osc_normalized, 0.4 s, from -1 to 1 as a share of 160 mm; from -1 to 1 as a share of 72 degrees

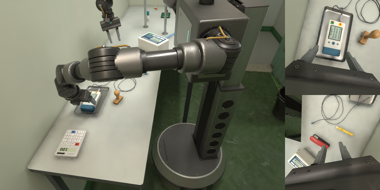R 463 -300 213, -15 12 -98, 96 24 -12, 40. L 626 72 72, -11 -46 -88, -97 24 0, 88. Base. Camera 364 815 750, -3 -74 -67, -100 8 -4

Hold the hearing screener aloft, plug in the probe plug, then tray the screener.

[0.000, 0.000, 0.000, 0.000, 0.000, 0.000, 0.27, 0.001, 0.002, 0.285, 0.000, 0.000, 0.000, -0.59, 0.000, 0.000, 0.000]
